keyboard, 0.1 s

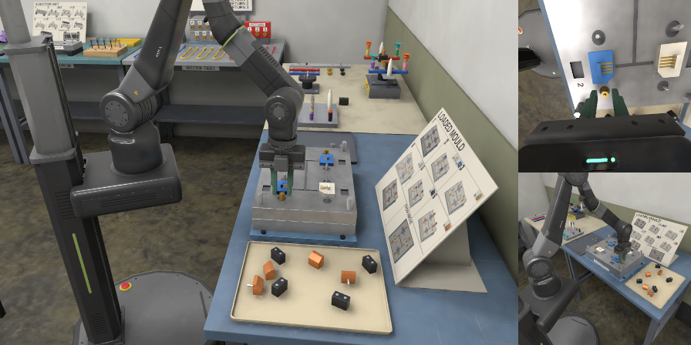R 48 576 934, 0 100 0, 99 0 -14, 26. Base. Camera 687, -1 49 87, 100 2 0

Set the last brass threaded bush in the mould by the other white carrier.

> a1 r11 w10 e2 x5
